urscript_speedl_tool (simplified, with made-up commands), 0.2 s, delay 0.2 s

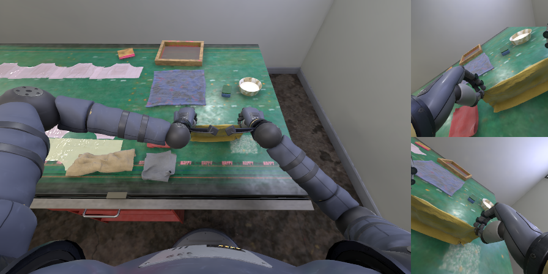R 148 532 436, -8 94 33, 3 -33 94, 0, tips 15 43 122, 23 55 125, 6 54 123, -10 43 56, -22 42 51. L -51 532 436, 9 94 33, 4 33 -94, 0, tips 15 -43 122, 24 -54 124, 6 -55 123, -10 -43 56, -22 -42 51. Base. Head 0 55. Camera 1501, 0 82 57, 100 0 0

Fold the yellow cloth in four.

right: speedl(in_tool([-0.001, -0.081, -0.010, -0.06, 0.00, -0.01]), a=5)
right: rq_move(254)
right: set_thumb([0.000, 0.000, 0.000])
right: set_index([0.000, 0.000, 0.000])
right: set_middle([0.000, 0.000, 0.000])
right: set_ring([0.000, 0.000, 0.000])
right: set_little([0.000, 0.000, 0.000])
left: speedl(in_tool([-0.001, 0.076, -0.009, 0.07, 0.00, 0.01]), a=5)
left: rq_move(255)
left: set_thumb([0.000, 0.000, 0.000])
left: set_index([0.000, 0.000, 0.000])
left: set_middle([0.000, 0.000, 0.000])
left: set_ring([0.000, 0.000, 0.000])
left: set_little([0.000, 0.000, 0.000])
set_base([0.000, 0.000, 0.00])
set_head([0.00, 0.00])
